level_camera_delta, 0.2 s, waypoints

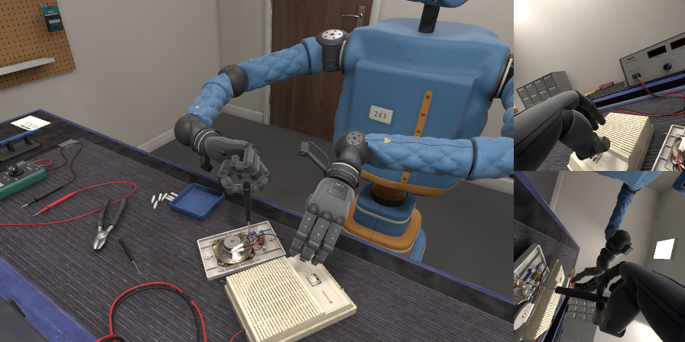R -22 403 537, 13 29 -95, 96 -28 5, 0, tips 17 38 107, 25 60 109, 6 45 63, -14 43 56. L 77 452 440, -42 84 -35, 16 45 88, 22, tips 17 -27 124, 25 -66 125, 6 -66 125, -14 -67 121. Camera 548, 0 55 83, 100 0 0

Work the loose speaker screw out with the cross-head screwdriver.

R500500496501500500501t501506497i500494497r500500500 L500500500t500500500i500500500m500500500r500499500
